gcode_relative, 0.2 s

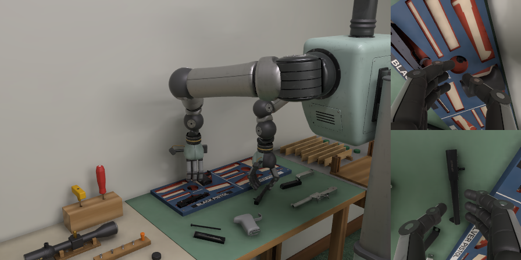R 409 -34 43, 0 0 -100, 89 46 0, 30, tips 0 -25 145, 23 23 146, 0 23 146, -23 23 146. L 597 168 70, 2 -1 -100, 87 -50 2, 22, tips 0 20 144, 23 -11 146, 0 -20 147, -23 -15 146. Base. Camera -533 1021 739, 75 -58 -32, -61 -79 0

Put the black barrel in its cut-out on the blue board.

T1 G91 G1 X0.0 Y0.0 Z0.0 A0.0 B0.0 C0.0 S30.1
T2 G91 G1 X-0.1 Y-0.1 Z5.6 A0.0 B0.0 C0.0 S20.9
T2 M100 (thumb) 0.0 0.1 1.1
T2 M100 (index) 0.0 -1.3 -0.1
T2 M100 (ring) 0.0 -0.9 0.3
